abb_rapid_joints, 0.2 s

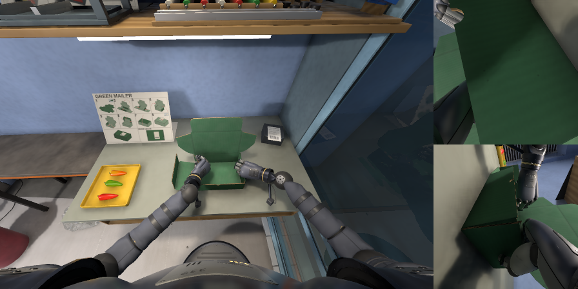R joints 5 34 -30 96 81 -30 -102, 507 -125 48, 68 18 -71, 1 97 25, 4, tips 14 36 123, 18 53 124, 4 57 125, -12 61 122, -28 66 109. L joints 4 18 -43 100 -41 -37 -11, 537 97 69, 80 44 -42, -48 88 -1, 0, tips 13 -41 123, 20 -53 125, 4 -53 126, -12 -47 122, -27 -49 109. Torso joints 797. Base. Head 0 50. Camera 126 0 704, 64 0 -77, 0 -100 0
T_ROB_R: MoveAbsJ [5.2,34.0,-30.1,96.5,81.1,-29.9,-101.5], vmax, fine, tool0;
T_ROB_R: g_MoveTo 4.1;
T_ROB_R: Set_thumb [13.8,36.1,122.7];
T_ROB_R: Set_index [17.6,53.4,124.3];
T_ROB_R: Set_middle [4.3,57.0,124.9];
T_ROB_R: Set_ring [-12.3,61.4,121.5];
T_ROB_R: Set_little [-27.9,65.9,109.0];
T_ROB_L: MoveAbsJ [4.2,18.4,-42.8,99.6,-41.1,-37.2,-11.1], vmax, fine, tool0;
T_ROB_L: g_MoveTo 0.0;
T_ROB_L: Set_thumb [13.2,-41.2,123.0];
T_ROB_L: Set_index [20.4,-52.7,125.3];
T_ROB_L: Set_middle [3.7,-53.0,125.6];
T_ROB_L: Set_ring [-12.0,-47.3,121.6];
T_ROB_L: Set_little [-27.1,-49.3,109.4];
Set_torso [796.7];
Set_base [0.0,0.0,0.0];
Set_head [-0.1,50.1];

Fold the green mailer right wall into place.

T_ROB_R: MoveAbsJ [5.2,33.8,-30.1,95.9,81.8,-29.7,-102.1], vmax, fine, tool0;
T_ROB_R: g_MoveTo 0.0;
T_ROB_R: Set_thumb [18.9,65.7,107.9];
T_ROB_R: Set_index [19.9,36.1,115.7];
T_ROB_R: Set_middle [4.7,47.3,120.3];
T_ROB_R: Set_ring [-11.5,56.9,120.3];
T_ROB_R: Set_little [-27.4,62.3,108.2];
T_ROB_L: MoveAbsJ [4.4,18.3,-42.8,98.9,-40.9,-37.1,-11.0], vmax, fine, tool0;
T_ROB_L: Set_thumb [19.0,-73.2,105.1];
T_ROB_L: Set_index [19.4,-32.6,115.1];
T_ROB_L: Set_middle [4.8,-41.1,119.7];
